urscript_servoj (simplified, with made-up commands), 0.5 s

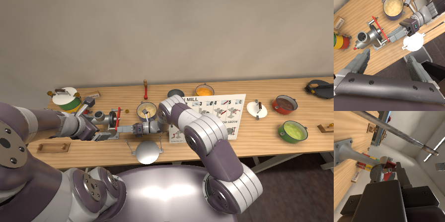R joints -30 63 38 69 -60 -84 -117, 384 224 168, 0 100 -1, -58 1 81, 35. L joints 33 -15 10 147 45 27 64, 303 259 341, 42 -12 -90, -65 -73 -20, 94. Torso joints 899. Base. Head -3 56. Camera 14 -1 863, 56 -3 -83, -5 -100 0
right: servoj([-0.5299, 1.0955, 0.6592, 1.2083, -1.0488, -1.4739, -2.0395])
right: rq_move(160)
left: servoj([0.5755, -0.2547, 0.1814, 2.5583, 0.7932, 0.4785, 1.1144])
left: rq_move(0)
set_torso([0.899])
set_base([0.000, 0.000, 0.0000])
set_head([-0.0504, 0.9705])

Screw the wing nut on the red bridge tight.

right: servoj([-0.5302, 1.1062, 0.6163, 1.2495, -1.0481, -1.4780, -1.6344])
right: rq_move(196)
left: servoj([0.5762, -0.2565, 0.1818, 2.5598, 0.7943, 0.4784, 1.1124])
